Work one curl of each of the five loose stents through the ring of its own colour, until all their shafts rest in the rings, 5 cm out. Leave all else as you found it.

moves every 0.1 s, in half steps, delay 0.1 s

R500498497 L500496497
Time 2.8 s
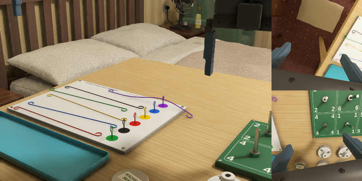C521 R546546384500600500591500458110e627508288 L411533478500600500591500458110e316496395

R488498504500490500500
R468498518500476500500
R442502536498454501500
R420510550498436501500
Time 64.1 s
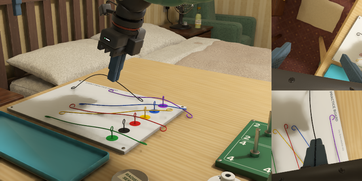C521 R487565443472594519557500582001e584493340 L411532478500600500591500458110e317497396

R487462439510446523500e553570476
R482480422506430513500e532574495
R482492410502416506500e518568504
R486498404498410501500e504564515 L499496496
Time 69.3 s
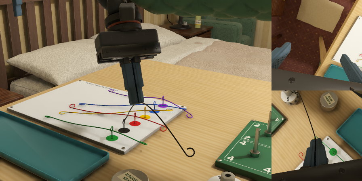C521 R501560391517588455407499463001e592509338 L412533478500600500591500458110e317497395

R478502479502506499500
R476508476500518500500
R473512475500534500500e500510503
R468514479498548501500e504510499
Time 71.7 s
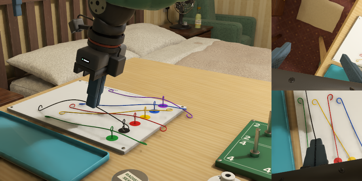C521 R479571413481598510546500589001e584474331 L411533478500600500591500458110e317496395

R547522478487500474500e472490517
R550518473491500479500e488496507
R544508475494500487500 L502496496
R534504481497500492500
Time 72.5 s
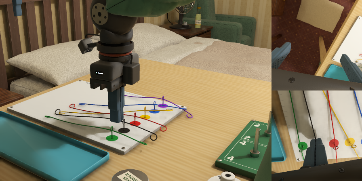C521 R491576407500600500546500589001e579469331 L411533478500600500591500458110e317497395

hold
R500498497500500500508 L500496497
hold
hold
hold
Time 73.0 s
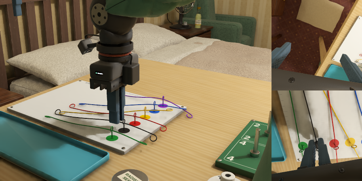C521 R491577407500600500546500589008e579470331 L411533478500600500591500458110e317497395

R502488499500498500500e493502508
R503472498499494498500e492496503
R510460510498482494500e488496507
R524464534496464485500e479508522
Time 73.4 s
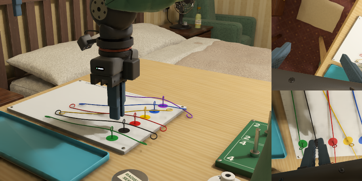C521 R492574407501600499543500590008e579468331 L411533478500600500591500458110e317497395

R534476552495454481500e472516535
R532490551495458484500e473520537
R523498533499472488500e481518528
R513498513e486514518
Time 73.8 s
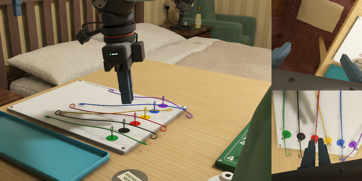C521 R497570417512599498516500599008e575468334 L411533478500600500591500458110e317496395

R506496501500496497500
hold
hold
R500504513
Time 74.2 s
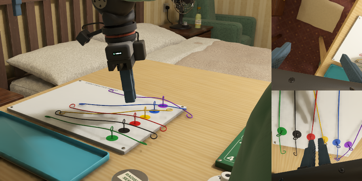C521 R498570418514599498512500599008e574469335 L411532478500600500591500458110e317497395

R500510523
R500520520
R501528507
R500528500
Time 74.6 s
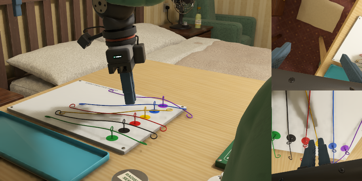C521 R498573422514599498513500599008e573471337 L411533478500600500591500458110e317497395

R499524496e492520519
R500518497e490514516
R500512497e491516515
hold
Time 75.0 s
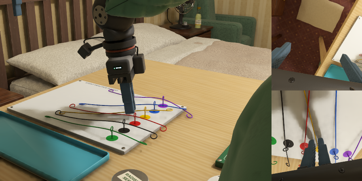C521 R498578422514599498513500599008e572473339 L411533478500600500591500458110e317496395

hold
R503496498500500500497
hold
R500498497
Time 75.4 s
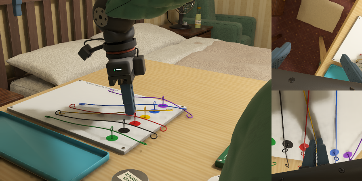C521 R498579422514599498513500599002e572474339 L411533478500600500591500458110e317497395

hold
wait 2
R503496498501500502500
R508494497501500504500
R513492497502500509500
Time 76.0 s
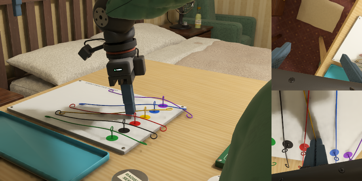C521 R499579422514599498513500599002e573474339 L411533478500600500591500458110e317497395

R518492496503500510500
R515494496502500509500
R510494497
R504496499500500503500 L500496497
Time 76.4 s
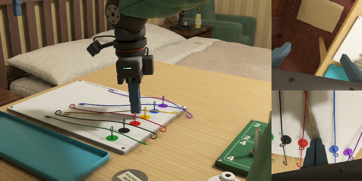C521 R501578422508600499512500599002e578476336 L411532478500600500591500458110e317497395

hold
hold
hold
R502496496501500502507
hold
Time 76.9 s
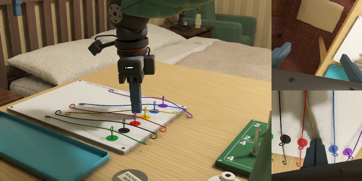C521 R502578422507600499513500599002e579476336 L411533478500600500591500458110e317497395

R500498497500500500500
hold
R500488497
R503472495
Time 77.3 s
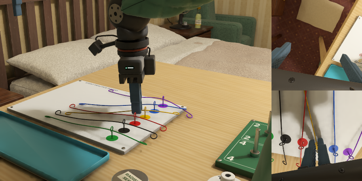C521 R502578422507600499513500599007e579477336 L411532478500600500591500458110e317497395

R507450487500500500535e501484492
R511434476e507474479
R518426465500500500540e515470468
R526432452500500500535e525476460
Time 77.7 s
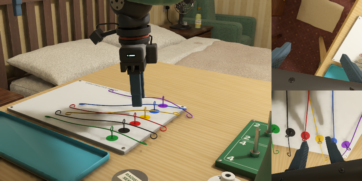C521 R503570420507600499513500599042e581472332 L411532478500600500591500458110e317496395

R532438447500500500540e531478455
R534446440500500500533e533480451
R531458442
R524468453
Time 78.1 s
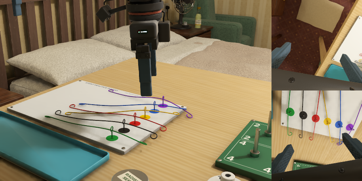C521 R509557409507600500512500599110e588465320 L411532478500600500591500458110e317497395

R516478469
R508490484
R503496495
hold
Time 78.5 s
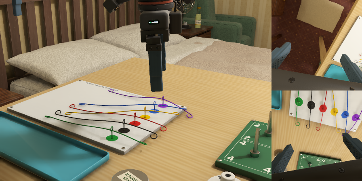C521 R512553403507600500513500599110e592463314 L411532478500600500591500458110e317497395

hold
hold
hold
hold
